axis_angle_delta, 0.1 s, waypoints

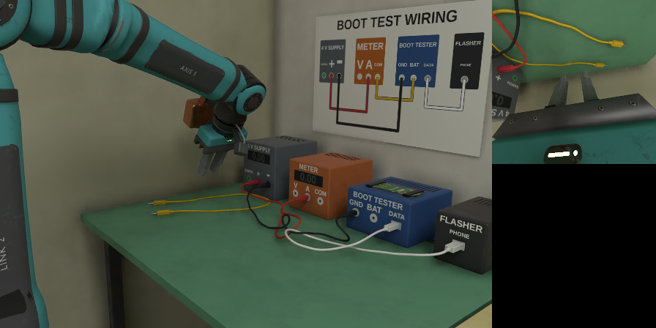R 467 400 97, -18 50 -85, -94 -35 -1, 25. Camera 152 -617 344, 36 91 -22, 93 -37 0

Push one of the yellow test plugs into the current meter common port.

position: -4.8 -1.3 -1.0; rotation: -0.03 -0.01 1.00 40.9
